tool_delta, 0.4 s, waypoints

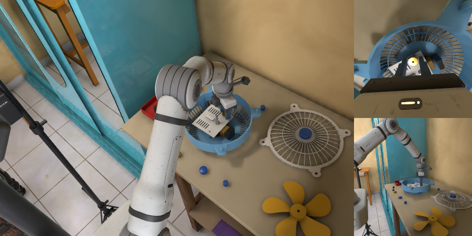R 27 1037 819, 0 100 1, 39 1 -92, 32. Camera 1095, -12 78 61, 99 16 0

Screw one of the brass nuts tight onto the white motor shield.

R500500500500500405500
